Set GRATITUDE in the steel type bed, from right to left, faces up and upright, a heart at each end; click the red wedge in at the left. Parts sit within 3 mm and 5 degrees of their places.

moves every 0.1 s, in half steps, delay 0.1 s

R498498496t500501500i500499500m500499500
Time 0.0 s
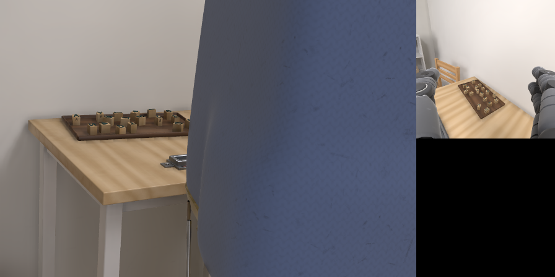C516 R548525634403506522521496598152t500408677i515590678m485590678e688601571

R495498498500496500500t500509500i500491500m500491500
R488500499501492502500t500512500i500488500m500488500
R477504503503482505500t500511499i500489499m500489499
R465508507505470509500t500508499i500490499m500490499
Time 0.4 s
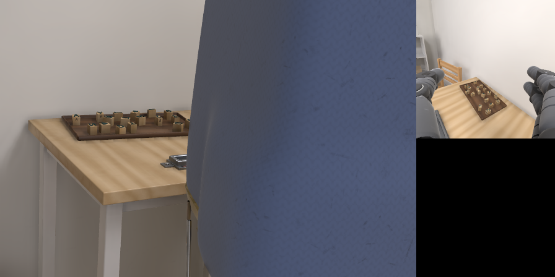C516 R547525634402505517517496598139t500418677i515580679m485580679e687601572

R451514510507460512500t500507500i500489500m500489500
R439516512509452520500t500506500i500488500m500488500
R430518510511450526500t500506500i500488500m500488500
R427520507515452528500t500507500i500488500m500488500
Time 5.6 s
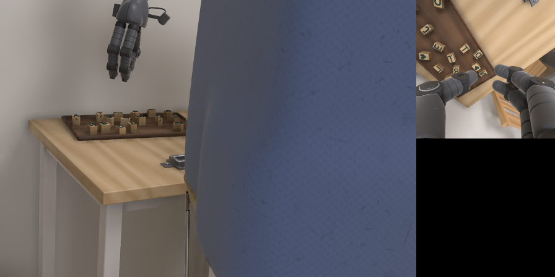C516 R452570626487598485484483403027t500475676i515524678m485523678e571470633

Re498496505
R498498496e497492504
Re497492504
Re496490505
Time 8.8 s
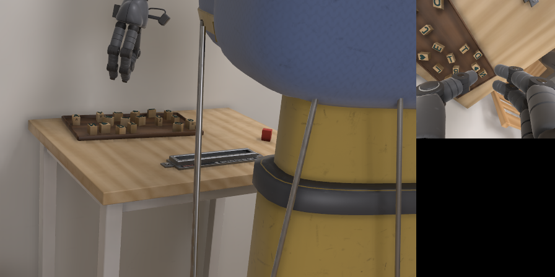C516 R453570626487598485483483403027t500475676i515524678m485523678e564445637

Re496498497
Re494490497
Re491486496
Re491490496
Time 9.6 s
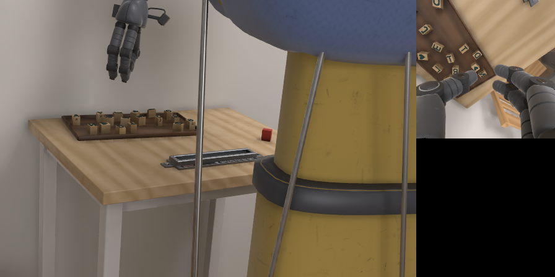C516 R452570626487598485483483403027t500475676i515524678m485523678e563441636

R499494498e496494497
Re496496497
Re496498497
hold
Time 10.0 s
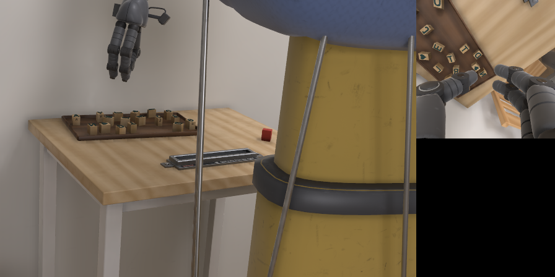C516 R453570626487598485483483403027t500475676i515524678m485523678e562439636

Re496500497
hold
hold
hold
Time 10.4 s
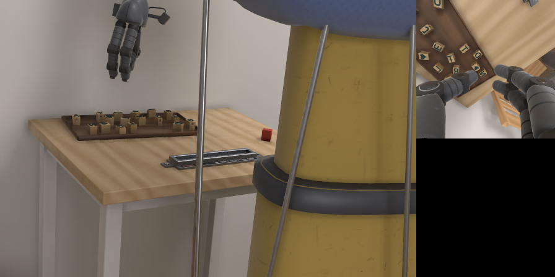C516 R453570626487598485483483403027t500475676i515524678m485523678e562439636

hold
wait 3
R502498499 B500500501
R504498503 B500499503
R505498504 B499499504
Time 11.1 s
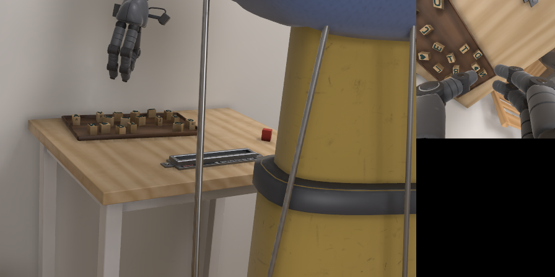C516 R453570626487598485483483403027t500475676i515524678m485523678e562439636

R507496505500502500500 B499498505
R510496506 B499498506
R511498508500504500500 B499498508
R512498510500504500500 B499498509
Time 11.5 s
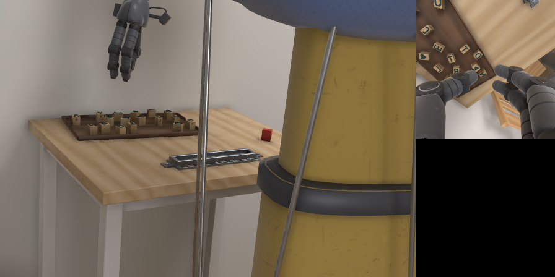C516 R453570626487598485484483403027t500475676i515524678m485523678e562439637

R513498511500504500500 B499497510
R515498515500504500500 B499496511
R517498516500506500500 B498496512
R520496516500506500500 B498496514
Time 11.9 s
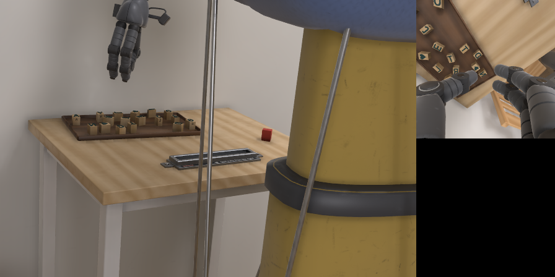C516 R453570626487598485484483403027t500475676i515524678m485523678e562439638

R523496517502506499500 B498496515
R522498520502506499500 B498495515
R524498524500506500500 B498495516
R526498523500506500500 B498495518
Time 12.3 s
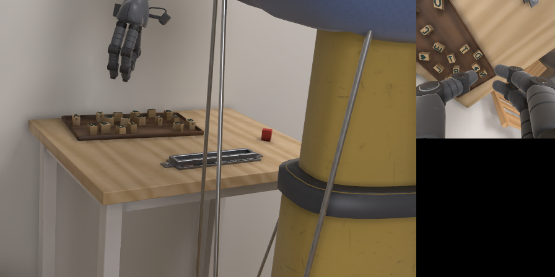C516 R453570626487598485483483403027t500475676i515524678m485523678e562439640

R529498525500508500500 B498495519
R529498525500508500500e528500510 B498494519
R529498525500508500500e528498510 B497494520
R530498527500508500500e532500510 B497494521
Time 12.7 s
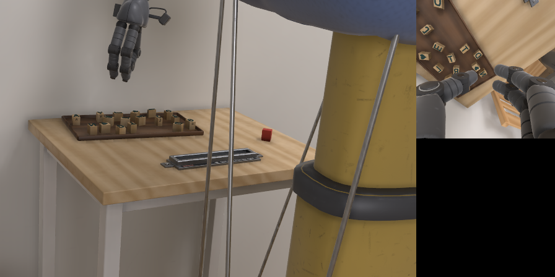C516 R453570626487598485484483403027t500475676i515524678m485523678e563439642

R533496528500508500500e531502511 B497494522
R534496529502510499500e535502511 B497493522
R534498529502510499500e535504511 B497493523
R535498531500510500500e538502511 B497493523
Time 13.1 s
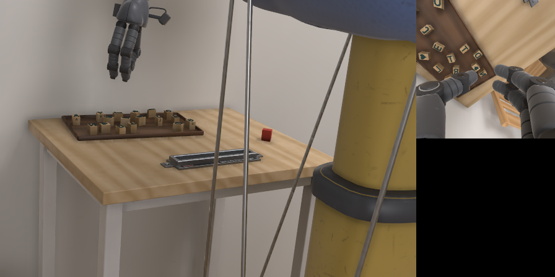C516 R453570626487598485483483403027t500475676i515524678m485523678e562438645

R535498531500508500500e538500511 B497493524
R538498532500508500500e536502512 B497493524
R538498532500510500500e543502513 B497492525
R539498534500510500500 B497492525
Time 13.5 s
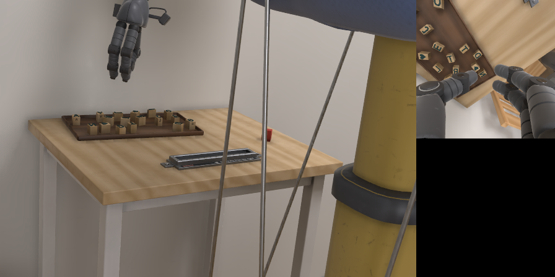C516 R453570626487598485484483403027t500475676i515524678m485523678e561438648

R538498532500510500500 B497493525
R539496534500510500500 B497493525
R538496532500510500500 B497492525
R538498532502510499500 B497492525
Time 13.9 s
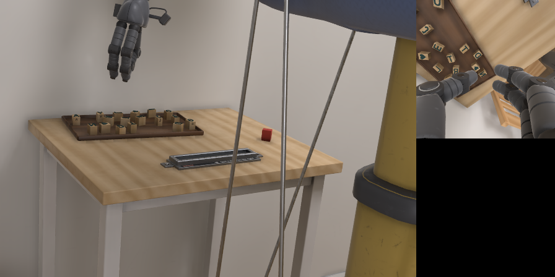C516 R453570626487598485484483403027t500475676i515524678m485523678e561438651

R539498534502510499500 B497493525
R538498532500510500500e539498513 B497493525
R538498532500510500500e539496513 B497492525
R538498532500510500500 B497492525
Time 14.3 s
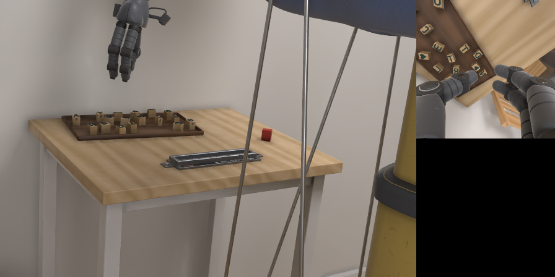C516 R452570626487598485484483403027t500475676i515524678m485523678e560437655

R539496534500510500500 B497493524
R538498532500510500500 B497493524
R534496529500510500500 B497493524
R534498529500508500500 B497493523
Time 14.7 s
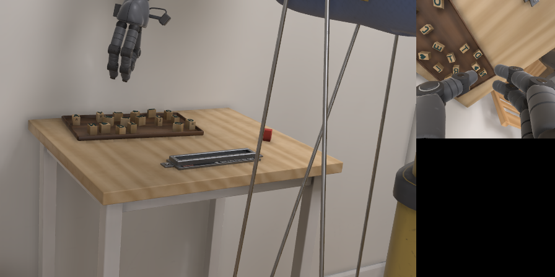C516 R452570626486598485484483403027t500475676i515524678m485523678e560437658

R534498529502508499500 B497493522
R535498527502508499500e531496511 B497494522
R532496526500508500500 B497494521
R530496527500508500500 B497494520
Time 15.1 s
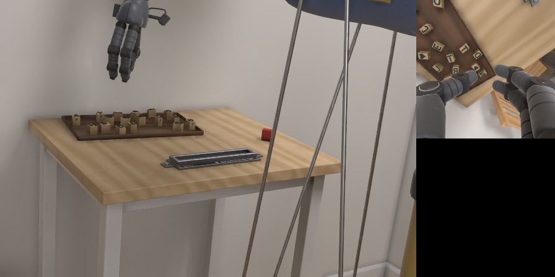C516 R452570625487598485484483403027t500475676i515524678m485523678e558437661

R529496525500508500500 B498494519
R529498525500508500500 B498494519
R526498523500506500500 B498495518
R525498521500506500500 B498495517
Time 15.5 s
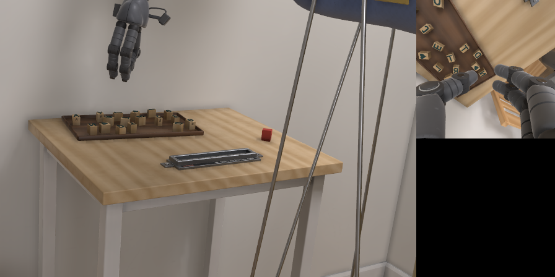C516 R452570626487598485484483403027t500475676i515524678m485523678e558436664

R524496519500506500500 B498495515
R524496519500506500500e523496508 B498496515
R523496517502506499500 B498496514
R518496513502506499500 B498496513
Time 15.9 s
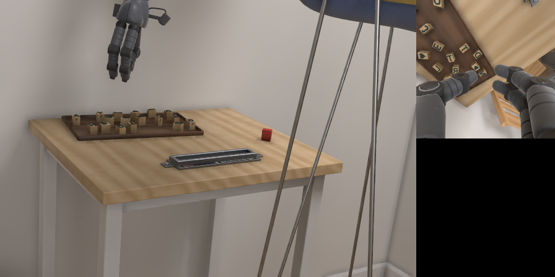C516 R452570626487598485484483403027t500475676i515524678m485523678e557436666

R518498513 B498497511
R518498513500504500500 B499497510
R515498510500504500500 B499497509
R511498508 B499497508
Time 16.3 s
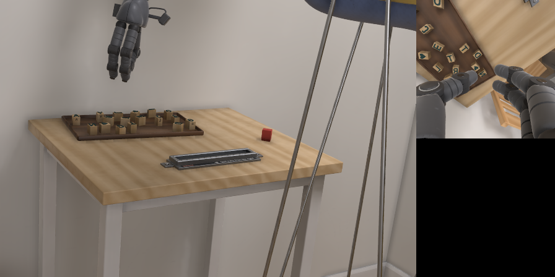C516 R452570626487598485484483403027t500475676i515524678m485523678e556436667

R511498508500502500500 B499498507
R510496506 B499499506
R506496503500502500500 B500499504
R504496500 B500499503
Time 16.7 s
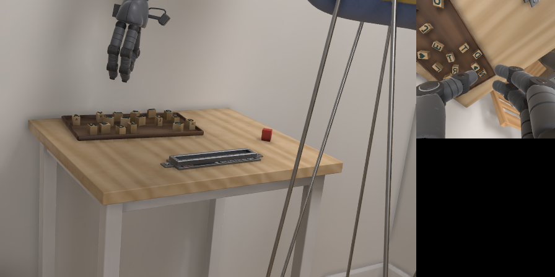C516 R452570625487598485485483403027t500475676i515524678m485523678e555436668

hold
hold
hold
R506496494504492503500
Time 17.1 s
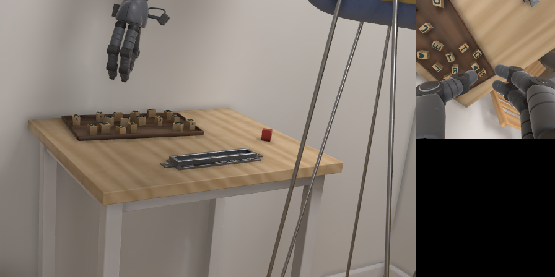C516 R452570625487598485484483403027t500475676i515524678m485523678e555436668

R512494493507484505500
R523492492514472509500
R533488489519458510500
R539482488523450508500
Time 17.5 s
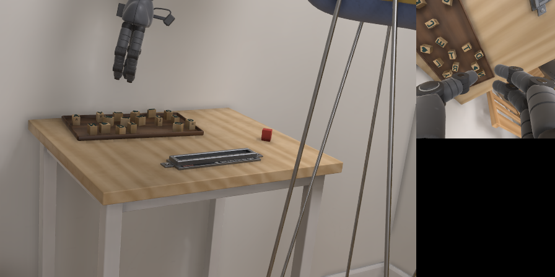C516 R455569625485598490501490401027t500475676i515524678m485523678e557434669

R545478487524446507500e514470504
R547472486523444506500e518464508
R548468488522444504500e520466508
R544466490525444500500e511468503
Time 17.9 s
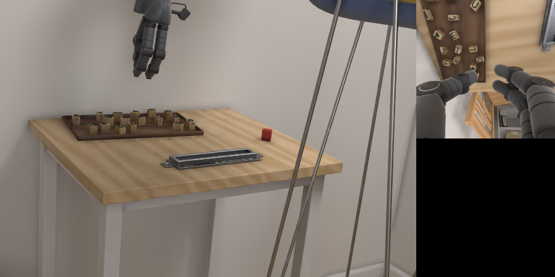C516 R465564622481598501540508409027t500475676i515524678m485523678e561428671

R537464489527444499500e497466499
R531468490528442494500
R525470491529442491500
R520472491532442487500
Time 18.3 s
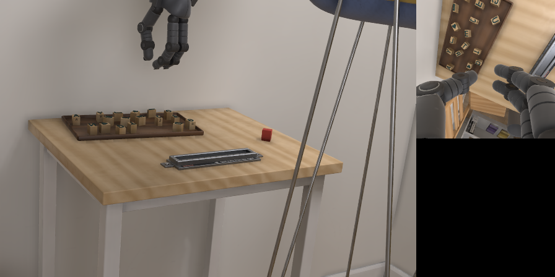C516 R473558621480597513575523437027t500475676i515524678m485523678e561420670

R515474490534442482500e449494482
R509478491534442479500e440498477
R507482492533442478500e420474466
R503482494534440475500e408456456
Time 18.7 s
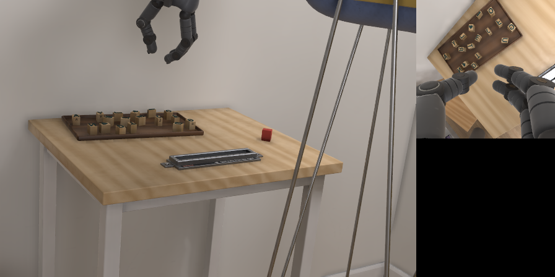C516 R476553620484595528596522481027t500475676i515524678m485523678e551416667

R502488492533440473500e408470452
R500490491533442473500e415480452
R499492494532444471500e415486448
R494498497530442468500
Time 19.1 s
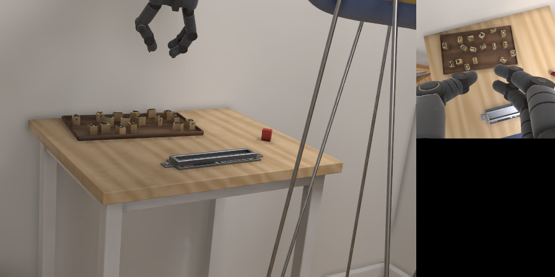C516 R476551620486589543596502528027t500475676i515524678m485523678e532408658

R489504497527442465500
R486512499523446463500
R481518503519448463500
R473530510511452462500e471514479
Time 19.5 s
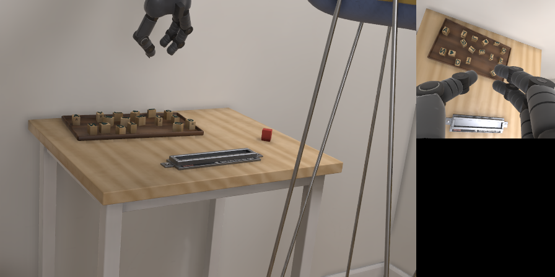C516 R473553620489584553572470562027t500475676i515524678m485523678e517408647

R468542513502458461500e483518489
R463552515492466464500e506540511
R458556520485472467500e522548524
R458562523481474469500e517550518
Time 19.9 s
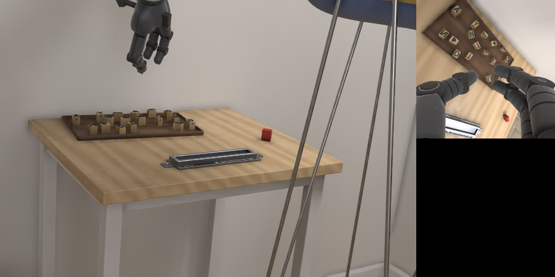C516 R466563624497587550540456580027t500475676i515524678m485523678e512412645

R454562520479474473500e507546510
R453562514477474474500e508566511
R452560512478474476500
R455562513476474476500
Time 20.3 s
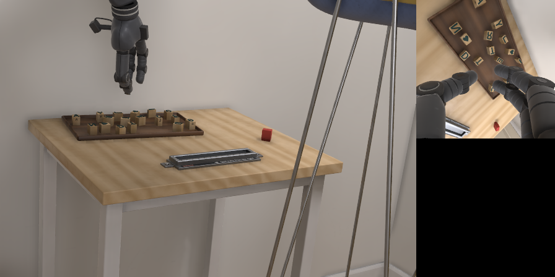C516 R456578628508593535515464592027t500475676i515524678m485523678e513424646

R451556510474474477500e478560480
R461550507476478481500e480554479
R468540504478482484500
R476524502484486491500
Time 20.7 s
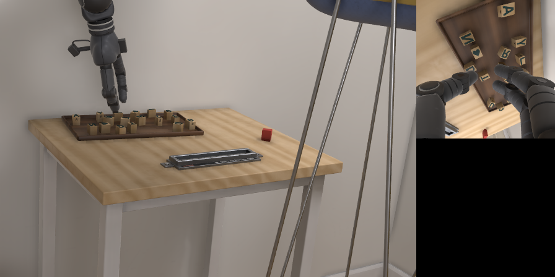C516 R447590631519596520494480598027t500475676i515524678m485523678e509435643

R488514499490490494500
R495502498
hold
hold
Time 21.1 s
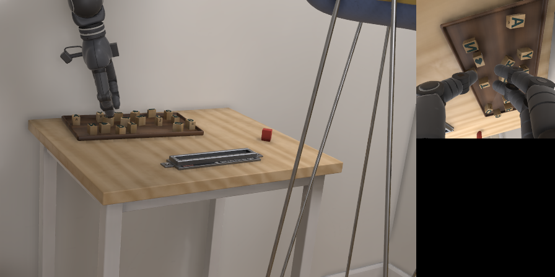C516 R444593631522596515487488598027t500475676i515524678m485523678e506439639

R502498499
hold
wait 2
R502496499
hold
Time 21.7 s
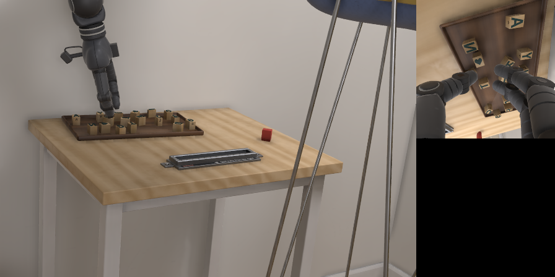C516 R444593631521597515487487598027t500475676i515524678m485523678e506439639

hold
R501498497
hold
R500500496t500502500i500498500m500498500
R500504491t500509497i500493498m500493498
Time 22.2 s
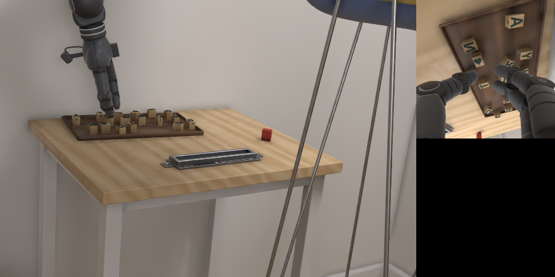C516 R444594632521597515487487598027t500475676i515524678m485523678e506439640

R500512487t500502499i500498499m500498499
R499524485500498500500t500509497i500493498m500493498
R499530485t500497502i500502501m500502501
R500530491t500503500i500497500m500497500
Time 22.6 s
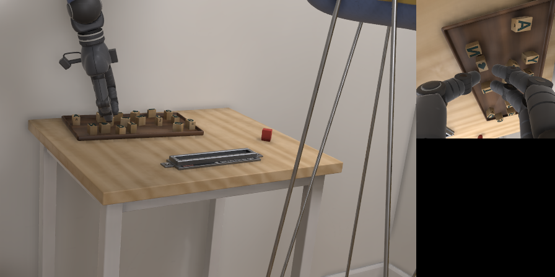C516 R444598630521596515486487598014t500481674i515518677m485518677e504441638

R500524496t500496502i500503501m500503501
R501516497m500502501
R503510496
hold
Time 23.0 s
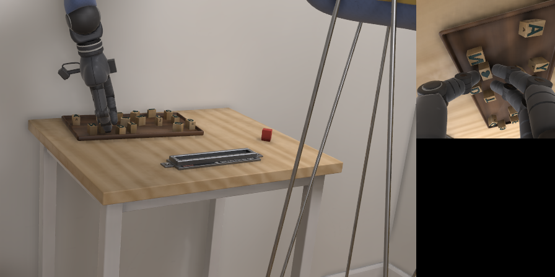C516 R443603629521596515486487598019t500479676i515520677m485520678e503446636

hold
hold
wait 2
R499496498
hold
